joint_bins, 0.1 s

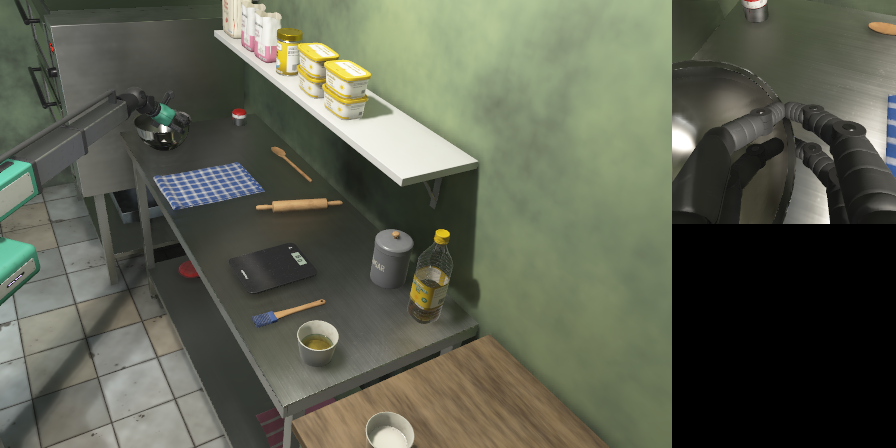R joints -92 199 223 -27 -48 127, 102 1069 113, 32 68 -66, 91 -42 0, 0, tips 19 -5 147, 18 7 147, -18 8 147, -18 -8 146. Torso joints 845. Camera 1059 -688 1039, -15 81 -56, 97 24 9

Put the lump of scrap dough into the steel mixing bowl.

128 129 129 128 128 128 0 128 127 128 128 128 128 128 128 128 128 128 128 128
